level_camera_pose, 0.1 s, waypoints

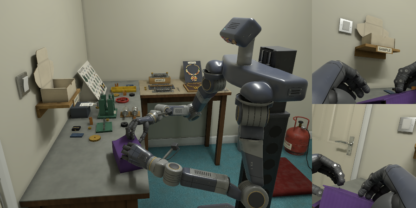R -97 562 1009, -26 67 -70, -74 -60 -31, 29, tips 16 24 124, 21 65 125, 3 70 126, -12 70 121, -27 71 109. L -108 567 918, -44 40 81, 74 67 8, 25, tips 13 -25 124, 21 -64 125, 4 -64 125, -13 -65 122, -28 -67 109. Base. Camera 1466, 0 36 93, 100 0 0
R476640502474567430426440469029t500500500i500500500m500500500r500500500l500500500 L473642479456540581574567508025t500500500i500500500m500500500r500500500l500500500 B500500500

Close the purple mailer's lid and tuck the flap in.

R476641504484581443428451451028t500500501m500499500r500495499l500501500 L476641472456540581574566508023t502498500r501500500
